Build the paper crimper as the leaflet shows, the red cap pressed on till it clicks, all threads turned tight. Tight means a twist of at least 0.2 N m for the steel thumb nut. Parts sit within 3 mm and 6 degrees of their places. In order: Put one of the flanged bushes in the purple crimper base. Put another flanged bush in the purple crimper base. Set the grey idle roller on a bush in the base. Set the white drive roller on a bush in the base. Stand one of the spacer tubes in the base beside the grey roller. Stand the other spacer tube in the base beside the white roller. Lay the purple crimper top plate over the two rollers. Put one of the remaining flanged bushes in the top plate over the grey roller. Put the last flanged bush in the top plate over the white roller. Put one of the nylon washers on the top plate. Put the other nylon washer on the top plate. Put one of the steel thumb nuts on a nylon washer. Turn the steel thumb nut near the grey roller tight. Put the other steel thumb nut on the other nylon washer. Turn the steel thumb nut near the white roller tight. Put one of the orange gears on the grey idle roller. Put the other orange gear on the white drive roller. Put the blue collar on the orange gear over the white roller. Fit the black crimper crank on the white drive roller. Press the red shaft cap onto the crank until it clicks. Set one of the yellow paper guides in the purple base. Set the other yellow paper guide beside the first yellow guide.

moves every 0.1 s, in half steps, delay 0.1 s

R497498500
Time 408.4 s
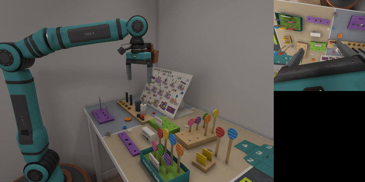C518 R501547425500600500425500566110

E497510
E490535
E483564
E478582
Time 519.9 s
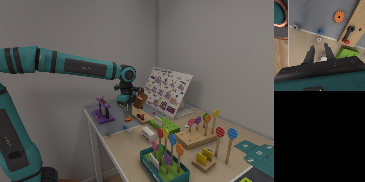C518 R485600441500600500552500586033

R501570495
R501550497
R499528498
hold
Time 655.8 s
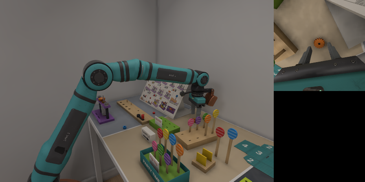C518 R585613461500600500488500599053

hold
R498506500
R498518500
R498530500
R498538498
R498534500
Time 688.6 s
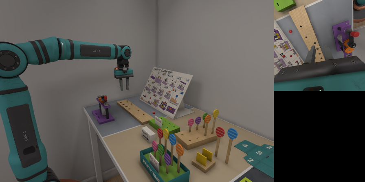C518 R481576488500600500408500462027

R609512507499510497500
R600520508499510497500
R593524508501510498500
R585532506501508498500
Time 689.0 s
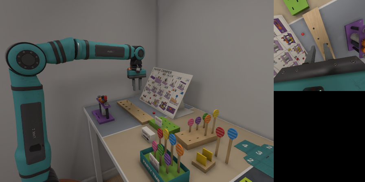C518 R502579490500600500405500468027

R577538504500508500500
R568544504500506500500
R561550504500506500500
R553560503501506498500
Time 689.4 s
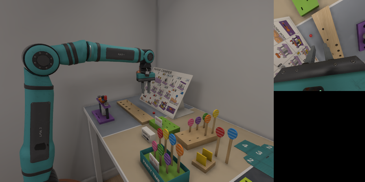C518 R514584491499600500404499472027

R545566502501506498500
R537574502501506498500
R529580501
R520582501
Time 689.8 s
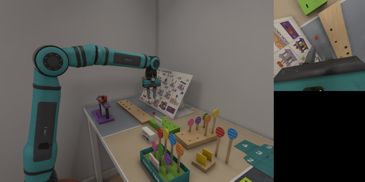C518 R522595491500600500403500475027

R512582501500502500500
R504568501
R500550500
R500528500
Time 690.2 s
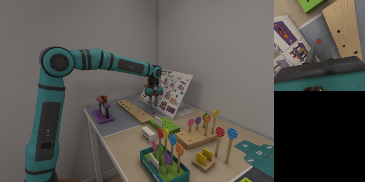C518 R525609492499600500403499477027

R498512500
hold
hold
R498498500
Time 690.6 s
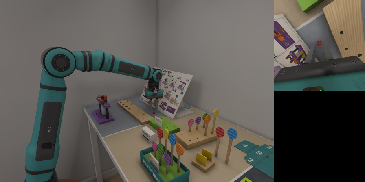C518 R526613492500600500403500477027

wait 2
R498508500
R498518500
R500532500
R500538500
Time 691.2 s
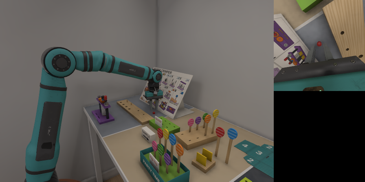C518 R526615492500600500403500477027

R498536500
R498526500
R496514499
R498506500
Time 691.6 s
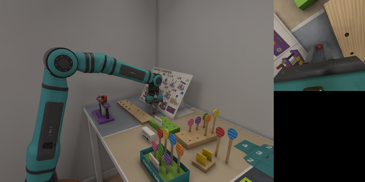C518 R526621492499600500403500477027

hold
R498498500500500498483
hold
hold
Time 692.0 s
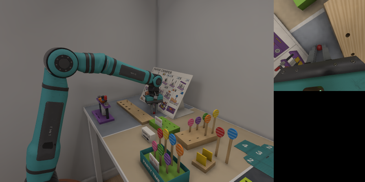C518 R526621492500600500403500477017

hold
hold
R498498500500500500493
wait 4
R498496501
hold
hold
hold
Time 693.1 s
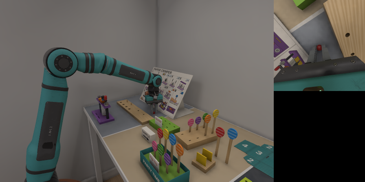C518 R526621492500600500403500477017

R498484500
R498468500
R496442499
R494422499
R490406498500498500500
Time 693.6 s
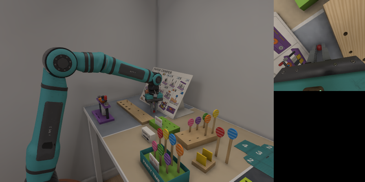C518 R525616492500600500403500477017

R486398499
R480398499500496500500
R474400498500494500500
R470408497500492500500
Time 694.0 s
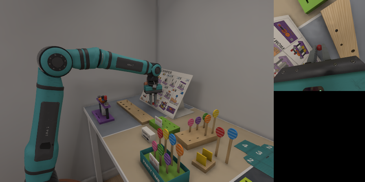C518 R523600492500600500403500475017

R466416497
R459422497500492500500
R454426495500492500500
R447434495500492500500
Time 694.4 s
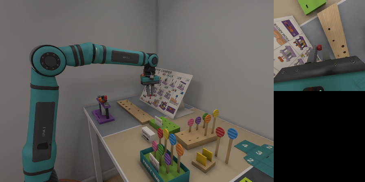C518 R518586491500600500404500471017

R443440495499492502500
R439446495500492500500
R432452494500490500500
R426458493500490500500
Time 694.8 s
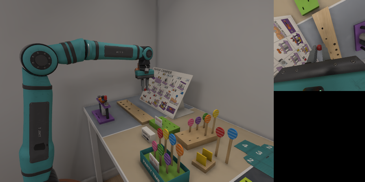C518 R510578491500600500406500467017

R420464492500490500500
R415472493499490502500
R409478492500490500500
R400484491500488500500
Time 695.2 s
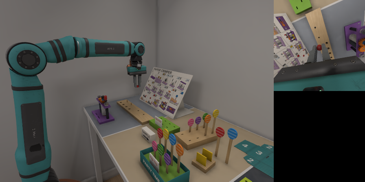C518 R496571490500600500408500461017

R389490489500486500500
R378494489500486500500
R370496489499486502500
R365498488499486502500
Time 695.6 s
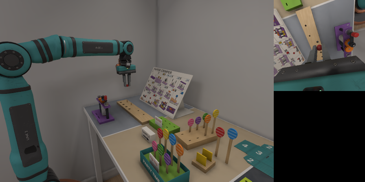C518 R480570488501600500411501455017

R363500489501486503500
R369506489502486501500
R380512488502488501500
R400522491
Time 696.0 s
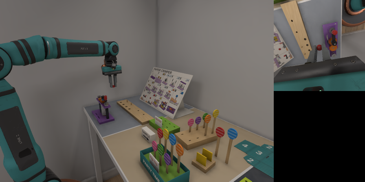C518 R458570487500600500415500448017

R424530492501494503500
R453534496
R476528496
R489520498
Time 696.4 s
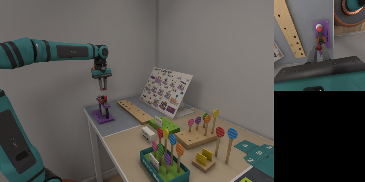C518 R445575486500600500417500445017

hold
R497504498
hold
hold
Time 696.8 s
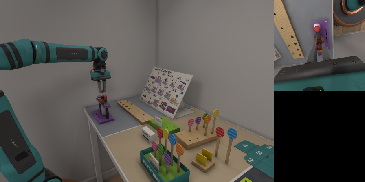C518 R443578486499600500417500444017

hold
hold
R501510498
R502522497501500498500
R502532497
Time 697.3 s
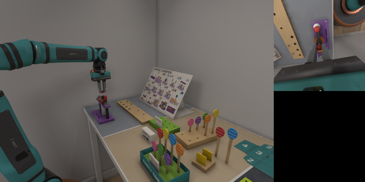C518 R443579485500600500417500444017

R499534497
R499530497
R498524499
R498514499
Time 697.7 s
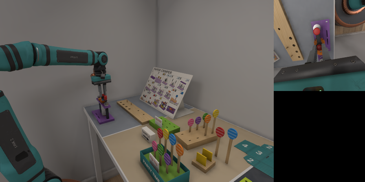C518 R444584485500600501417500444017

R498510499
hold
hold
R498506499
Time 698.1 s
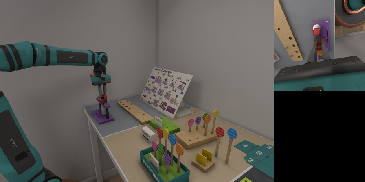C518 R444584485500600501417501444017

R498500499
hold
R498498499500500500511
hold
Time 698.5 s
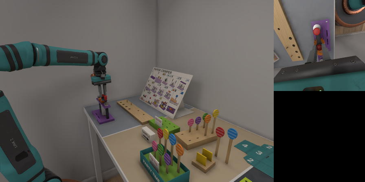C518 R444584485500600501417500444020

hold
hold
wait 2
R499482497
R503464495500502500500
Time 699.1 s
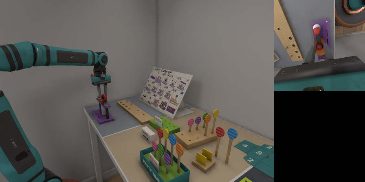C518 R443584485500600501417500444028

R517446482500514500500
R534438467500530500500
R563448443500552500500
R586462423498572499522
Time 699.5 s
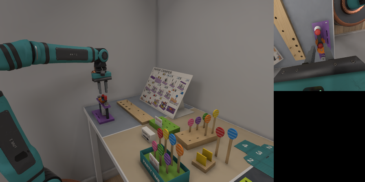C518 R447576482500600501412500453028

R601480411498586499500
R603490407498592499500
R600496409500596498500
R594498412500596498500
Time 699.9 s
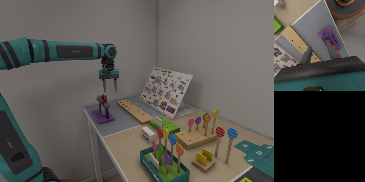C518 R461573470500600500400500491050

R590498417498596498500
R587500420498596498500
R586500424497596499500
R583500425499598498500
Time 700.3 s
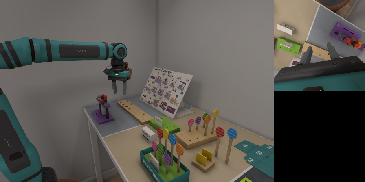C518 R476573457500600500410500545050

R581498428499598498500
R578498429499596499500
R579500430498596499500
R576500430498596499500
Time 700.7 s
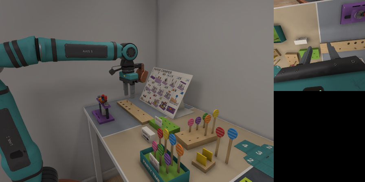C518 R491573444500600500453500588050

R577498429498596499500
R576500431498596499500
R577498432500596498500
R575500433500596498500
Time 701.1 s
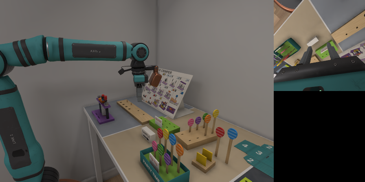C518 R504573432499600500506500600050

R576500432500596498500
R575498432498596501500
R575498431498596501500
R575498431497596499500
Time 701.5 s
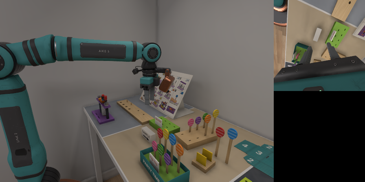C518 R515573423500600501552500586050

R577498430499596498500
R578498431499596499500
R580500429500596500500
R581502427500596500500
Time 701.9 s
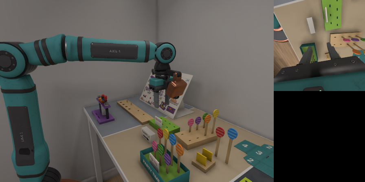C518 R528573411500600500589500546050

R583506426498596499500
R585510423498596500500
R587518421498596500500
R588526419500594498500
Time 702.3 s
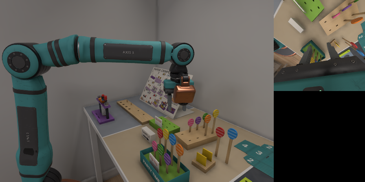C518 R542574399499600500600501493050

R587538420500590498500
R583550425499584498500
R572562434500576500500
R559574445500566500500
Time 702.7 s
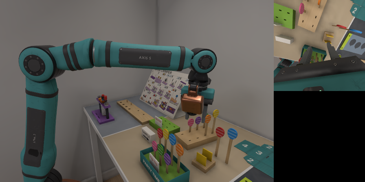C518 R557580386500600500583500444050

R541582459500550500500
R528586471499532499500
R514576483498518499500
R506560492
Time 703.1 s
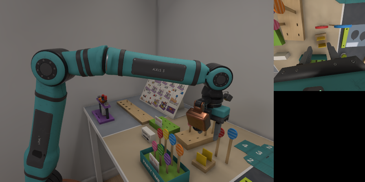C518 R566595378500600500560500420050

R501534498
hold
hold
hold
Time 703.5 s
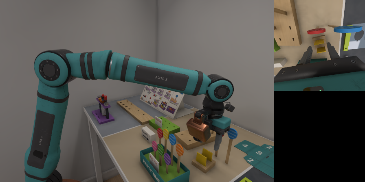C518 R567601377500600500558500418050

hold
R497508500
R497520500
R496534502
R496540502
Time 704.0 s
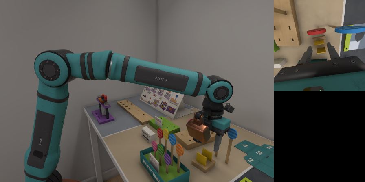C518 R567603378500600500558500418050

R497536500
R497528500
hold
hold
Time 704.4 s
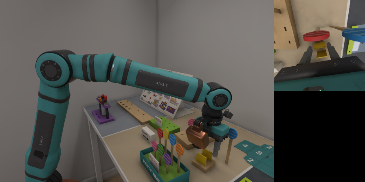C518 R567610378500600500558500418050

hold
R498498499500500500482
hold
hold
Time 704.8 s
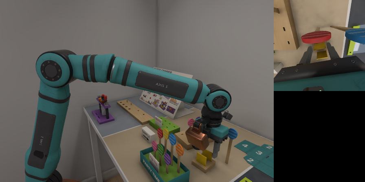C518 R567610378500600500558500418040

hold
R497498500500500500492
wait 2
R497484500
R497468500
R494436501
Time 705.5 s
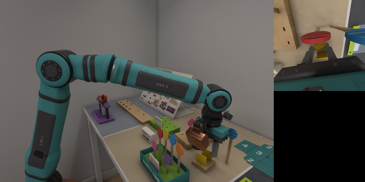C518 R567609378500600500558500418039

R489410505500496500500
R477388511500478500500
R462382519500454500500
R440386532500428500500
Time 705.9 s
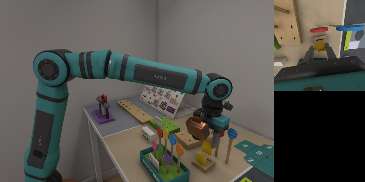C518 R565595379500600500563500422039

R422398543500408500500
R403414554500392500500
R391430561500380500500
R385446565500374500500
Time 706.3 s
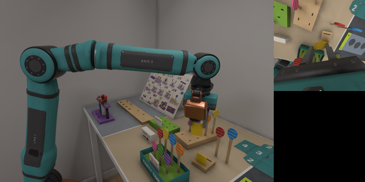C518 R552579386500600500593500464039

R383460564500372500500
R385472563502372500500
R388482562502370500500
R390488561502370501500
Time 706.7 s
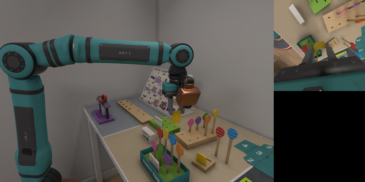C518 R536574395500600499596500527039

R393492559500370500500
R395494556500370500500
R397496556500370500500
R398498556501370502500
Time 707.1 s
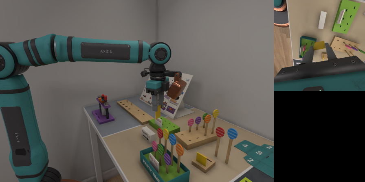C518 R519572405500600500553500585039

R399498556501370502500
R401498557500370500500
R402498556502370500500
R404498557502372500500
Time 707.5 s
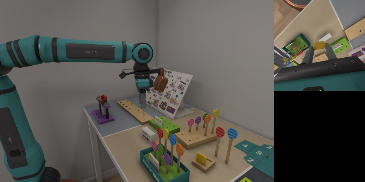C518 R502572415500600499481501598039

R404496557502372501500
R404496558502370501500
R409498555501376501500
R434498539501412502500
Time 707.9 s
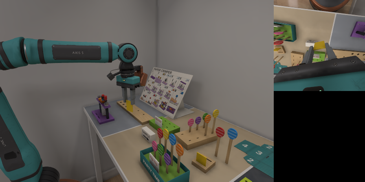C518 R485572425500600500415501552039

R463498520501452502500
hold
hold
hold
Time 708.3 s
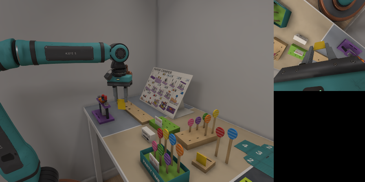C518 R479572429500600500403500525039

hold
R468498521500460498500
R438498541500418498500
R412498559500384500500
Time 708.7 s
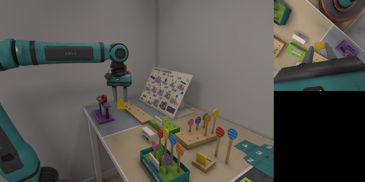C518 R475572432500600500400500507039

R404496565500374500500
R402498570502370502500
R401498575501370502500
R401500580501370503500
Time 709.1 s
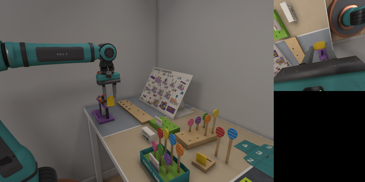C518 R459572443501600500421500439039

R402500588500370503500
R408498601501370501500
R414502613501370502500
R424516623501374502500
